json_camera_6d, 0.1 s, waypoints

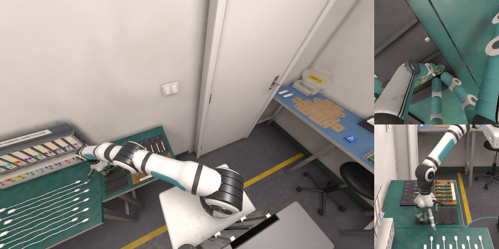R -558 315 915, 0 63 78, -44 -70 56, 15, tips 0 -16 147, 113 -37 129, 9 12 147, -9 13 146, -113 -36 129. Base. Camera 1731, 0 -63 -77
{"arm": {"position": [-0.558, 0.315, 0.915], "rotation": [-0.896, 0.344, -0.282, -0.445, -0.696, 0.564], "gripper": 0.015, "thumb": [0.000, -0.016, 0.147], "index": [0.113, -0.037, 0.129], "middle": [0.009, 0.012, 0.147], "ring": [-0.009, 0.013, 0.146], "little": [-0.113, -0.036, 0.129]}, "base": [0.000, 0.000, 0.000]}

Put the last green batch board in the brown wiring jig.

{"arm": {"position": [-0.558, 0.314, 0.914], "rotation": [-0.898, 0.340, -0.280, -0.440, -0.698, 0.565], "gripper": 0.000, "thumb": [0.000, -0.011, 0.147], "index": [0.113, -0.037, 0.129], "middle": [0.007, 0.009, 0.147], "ring": [-0.007, 0.008, 0.146], "little": [-0.113, -0.036, 0.128]}, "base": [0.000, 0.000, 0.000]}
